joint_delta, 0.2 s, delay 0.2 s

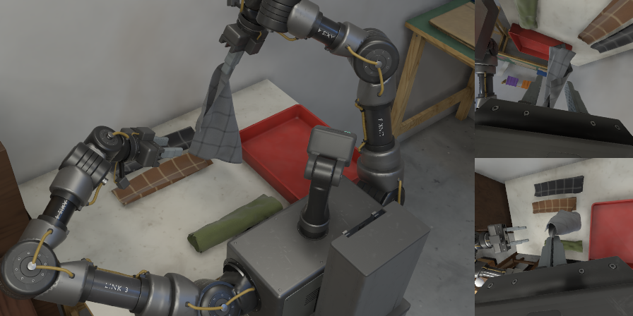R joints 165 3 -125 66 -72 76 -30, 446 -62 396, 22 30 -93, 15 -95 -27, 2. L joints 134 55 -101 118 -26 39 115, 430 122 249, 6 -87 -49, 99 10 -6, 45. Torso joints 454. Base. Camera -474 658 1212, 56 -46 -69, -61 -79 3

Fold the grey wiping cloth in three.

R499502503502499497502498 L413531476533583478404500 B500500500
